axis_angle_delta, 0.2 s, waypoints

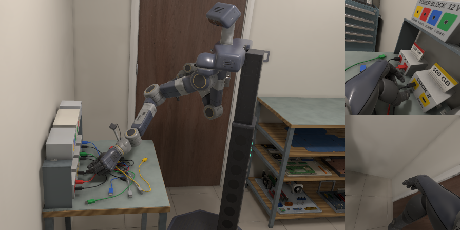R 390 -279 133, 0 0 -100, 100 0 0, 96, tips 15 -12 123, 21 106 124, 4 106 125, -13 107 122, -28 104 102. L 464 588 50, 77 29 -57, 35 -94 0, 12, tips 15 -28 124, 15 -65 125, 6 -43 74, -10 -40 66, -21 -39 59. Base. Camera -225 1760 834, 26 -90 -36, -95 -30 8

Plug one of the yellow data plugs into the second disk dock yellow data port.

right position: 0.1 0.0 0.0
left position: -0.7 -0.4 0.5; rotation: -0.09 0.21 -0.97 9.2; gripper: 1.1; thumb: 0.0 -0.1 0.0; index: 0.0 0.0 0.0; middle: 0.0 0.0 0.0; ring: 0.0 0.0 0.0; little: 0.0 0.0 0.0
base: 0.0 0.0 0.0
